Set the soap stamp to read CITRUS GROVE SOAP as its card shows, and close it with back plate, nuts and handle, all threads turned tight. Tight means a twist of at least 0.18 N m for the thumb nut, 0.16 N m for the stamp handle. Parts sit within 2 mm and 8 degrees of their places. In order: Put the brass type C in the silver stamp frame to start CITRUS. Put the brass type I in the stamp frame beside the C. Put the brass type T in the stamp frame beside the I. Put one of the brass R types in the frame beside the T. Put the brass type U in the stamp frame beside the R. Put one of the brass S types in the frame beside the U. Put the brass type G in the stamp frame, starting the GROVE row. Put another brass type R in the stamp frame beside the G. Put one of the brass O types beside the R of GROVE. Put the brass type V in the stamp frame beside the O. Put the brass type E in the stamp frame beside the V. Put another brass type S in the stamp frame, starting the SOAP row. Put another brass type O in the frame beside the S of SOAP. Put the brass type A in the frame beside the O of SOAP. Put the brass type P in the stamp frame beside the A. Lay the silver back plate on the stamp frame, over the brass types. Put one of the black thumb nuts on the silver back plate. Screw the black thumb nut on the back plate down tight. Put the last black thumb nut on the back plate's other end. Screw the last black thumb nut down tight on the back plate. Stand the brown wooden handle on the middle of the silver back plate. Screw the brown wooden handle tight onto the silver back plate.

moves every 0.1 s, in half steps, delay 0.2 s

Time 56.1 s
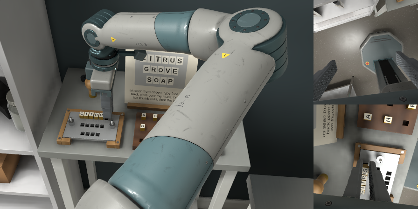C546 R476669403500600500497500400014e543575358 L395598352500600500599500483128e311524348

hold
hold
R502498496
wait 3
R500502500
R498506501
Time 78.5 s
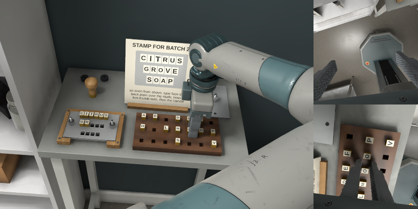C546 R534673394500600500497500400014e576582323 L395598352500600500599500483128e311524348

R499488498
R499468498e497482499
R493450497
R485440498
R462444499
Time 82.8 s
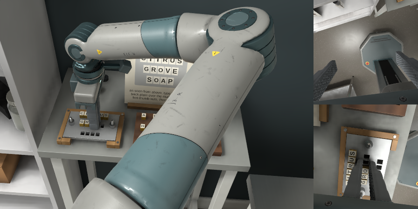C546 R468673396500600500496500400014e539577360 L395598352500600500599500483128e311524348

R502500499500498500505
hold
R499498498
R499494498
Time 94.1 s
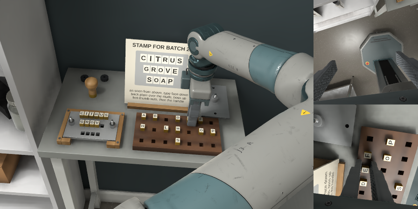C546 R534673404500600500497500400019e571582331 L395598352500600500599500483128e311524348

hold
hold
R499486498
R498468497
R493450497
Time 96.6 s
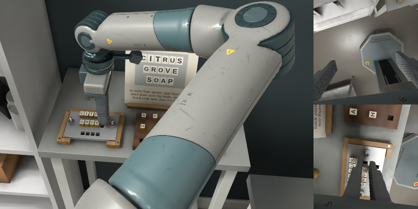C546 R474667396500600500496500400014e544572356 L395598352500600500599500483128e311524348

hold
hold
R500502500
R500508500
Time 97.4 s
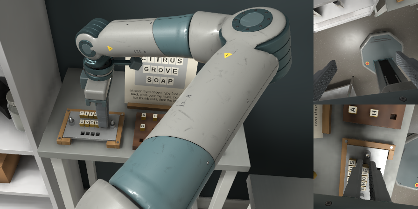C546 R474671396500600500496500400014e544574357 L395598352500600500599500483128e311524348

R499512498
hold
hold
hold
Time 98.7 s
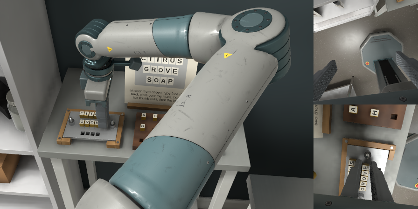C546 R474669396500600500497500400019e544575357 L395598352500600500599500483128e311524348

R570466477e555484451
R598480472e572492437
R614492469e578504428
R623496471e581512421
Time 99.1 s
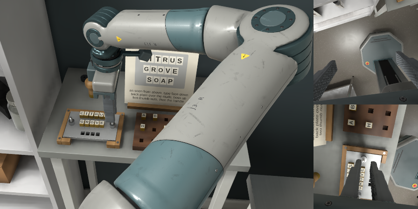C546 R481662394500600500497500400019e549571352 L395598352500600500599500483128e311524348

R624498470e580514415
R624498473e574516414
R622502474e567518416
R613508475
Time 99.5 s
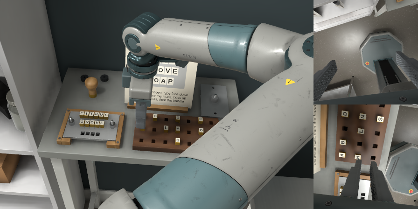C546 R502661389499600500497500400019e563571338 L395598352500600500599500483128e311524348

R601516477
R576526483
R551536488
R526540494
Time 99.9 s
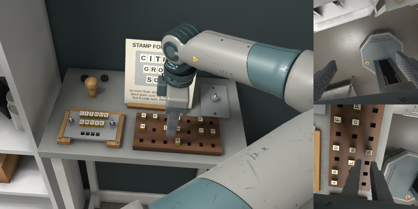C546 R520663386499600500497500400019e574575324 L395598352500600500599500483128e311524348

R510540497
R501536497
R497528499
R499518498
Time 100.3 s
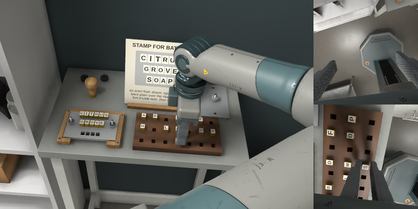C546 R525670385500600500497500400019e577579320 L395598352500600500599500483128e311524348

hold
hold
hold
R498496497500500500488
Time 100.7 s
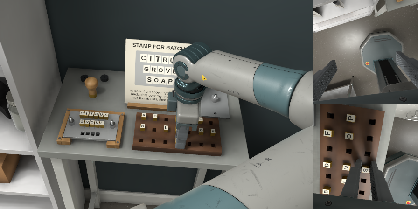C546 R525673385500600500497500400019e577581321 L395598352500600500599500483128e311524348

hold
hold
R497498499
R497494499
R497478499e497486502
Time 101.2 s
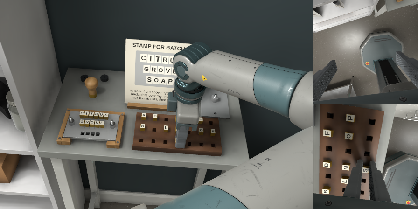C546 R525673384500600500497500400014e577581321 L395598352500600500599500483128e311524348

R497458499e498478497
R490444499e496472498
R478444499e491470505
R452450501
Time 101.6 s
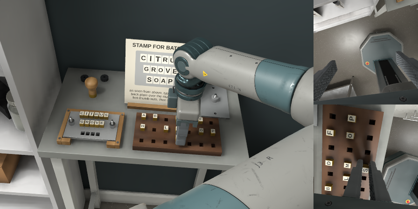C546 R525668385500600500497500400014e577578320 L395598352500600500599500483128e311524348

R425460503
R399472506
R383484507
R376494506e435480583
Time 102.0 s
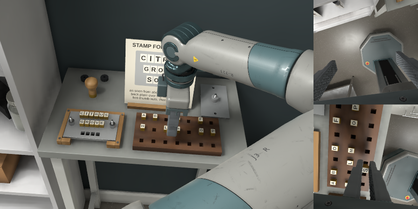C546 R517661385500600500497500400014e574574324 L395598352500600500599500483128e311524348

R373496506e429480584
R375498505e423482583
R373498506e418484581
R373498506
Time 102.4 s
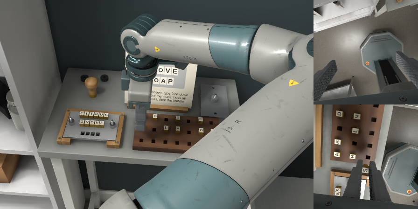C546 R496660387501600500497500400014e564570337 L395598352500600500599500483128e311524348

R376500506
R385506506
R398514505
R423526504
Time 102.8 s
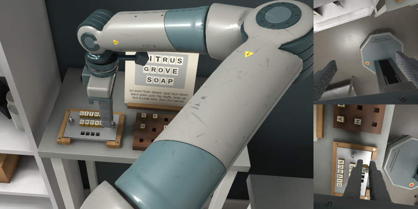C546 R475660388501600500497500400014e549568350 L395598352500600500599500483128e311524348

R447534501
R474538499e474520523
R490534499
R499522498
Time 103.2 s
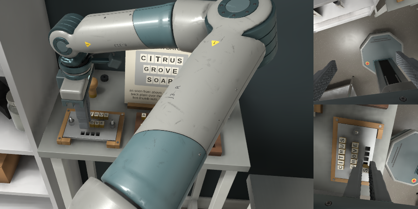C546 R462665389500600500497500400014e538570360 L395598352500600500599500483128e311524348

hold
R501502497
hold
hold
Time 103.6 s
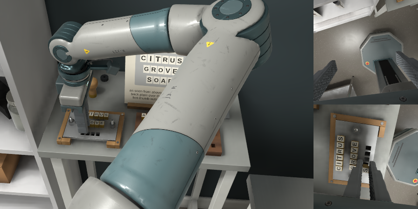C546 R462669389500600500497500400014e536572361 L395598352500600500599500483128e311524348

hold
hold
R502500499
hold
hold
R501498497
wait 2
R502498496
R501498495
hold
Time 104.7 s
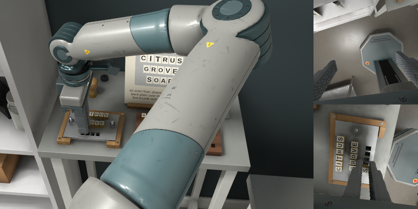C546 R462669389500600500497500400014e536572361 L395598352500600500599500483128e311524348

hold
hold
R499502498
R500506500
R500512500
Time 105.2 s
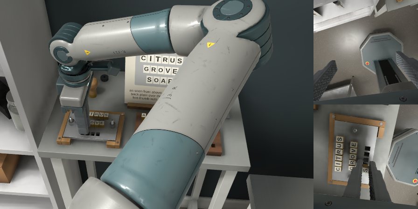C546 R462669389500600500497500400014e537572361 L395598352500600500599500483128e311524348

R502516499
R501518497
R501516497
R501510497
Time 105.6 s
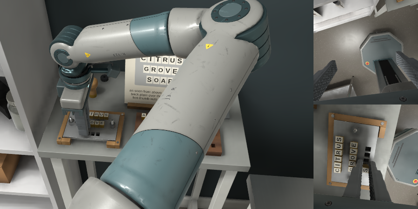C546 R462672389500600500497500400014e536573361 L395598352500600500599500483128e311524348

hold
hold
R501500497
hold
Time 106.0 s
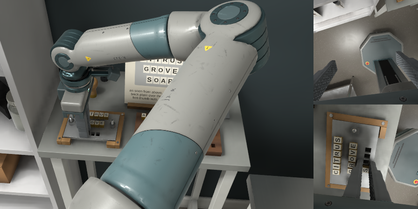C546 R462673389500600500497500400014e536575362 L395598352500600500599500483128e311524348

hold
R501498497500500500510
R501498497500500500505
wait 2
R499488498
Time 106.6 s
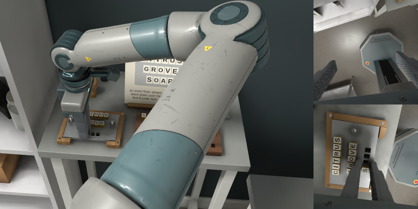C546 R462673389500600500497500400019e536575362 L395598352500600500599500483128e311524348

R499466498
R506450499
R518442499
R540448502
R569458503e554482458
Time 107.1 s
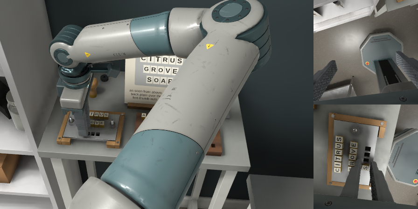C546 R462668389500600500497500400019e538571360 L395598352500600500599500483128e311524348

R598472505e572490445
R619484504e582498435
R629494505e586510430
R634496506e583514428
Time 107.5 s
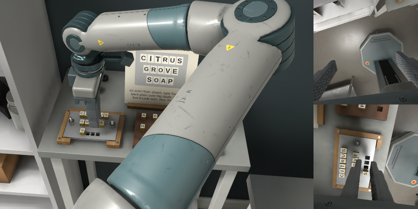C546 R472662390500600500497500400019e545569354 L395598352500600500599500483128e311524348

R634498506e576520429
R634498506e571518428
R631500506e563518430
R631498506e557516431
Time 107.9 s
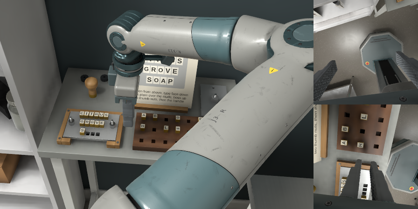C546 R494661391499600500497500400019e560571342 L395598352500600500599500483128e311524348

R632498507
R632498507
R627504506
R617510505
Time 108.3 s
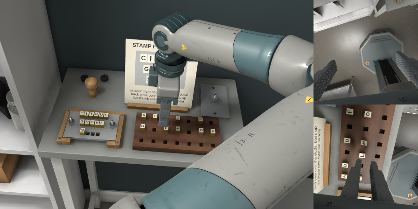C546 R516661393499600500497500400019e570574329 L395598352500600500599500483128e311524348

R595520504e521518469
R568532501
R540538502
R519540500
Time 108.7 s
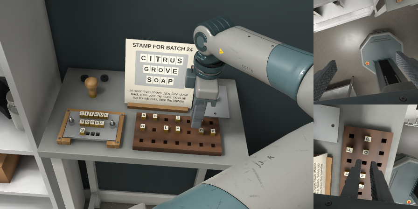C546 R537663394499600500497500400019e577578320 L395598352500600500599500483128e311524348

R504536500
R501532497
R498524497
hold
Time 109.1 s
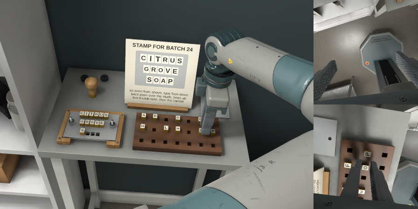C546 R542671394500600500497500400019e578582320 L395598352500600500599500483128e311524348

hold
hold
hold
hold
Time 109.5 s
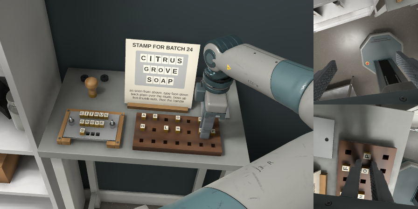C546 R542673394500600500497500400019e578582320 L395598352500600500599500483128e311524348

hold
R497498499
hold
hold
R496496498500500500489
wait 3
R499486498
